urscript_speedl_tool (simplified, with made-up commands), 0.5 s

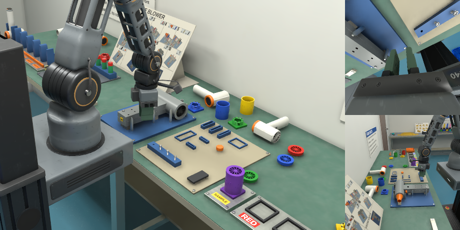R -58 689 1264, 0 100 0, 25 0 -97, 20. Base. Camera 787, 2 48 88, 100 -4 0

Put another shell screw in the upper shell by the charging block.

speedl(in_tool([0.066, 0.150, 0.059, 0.00, 0.00, -0.78]), a=5)
rq_move(202)
set_base([0.000, 0.000, 0.000])
